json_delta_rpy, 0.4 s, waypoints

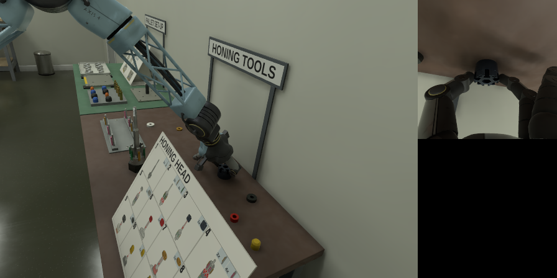R 756 -504 40, 51 -13 -85, 28 96 2, 50, tips 0 -40 176, 30 122 160, 0 33 178, -30 124 157. Camera 15 -759 580, 80 36 -48, 45 -89 9

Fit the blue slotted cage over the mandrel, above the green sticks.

{"arm": {"position": {"x": 0.1, "y": -0.3, "z": 23.4}, "grip": 0.21, "thumb": {"thumb_x": 0.0, "thumb_y": 23.0, "thumb_z": -6.0}, "index": {"index_x": 0.0, "index_y": -10.7, "index_z": 8.3}, "middle": {"middle_x": 0.0, "middle_y": -30.5, "middle_z": -10.4}, "ring": {"ring_x": 0.0, "ring_y": -12.8, "ring_z": 10.2}}}
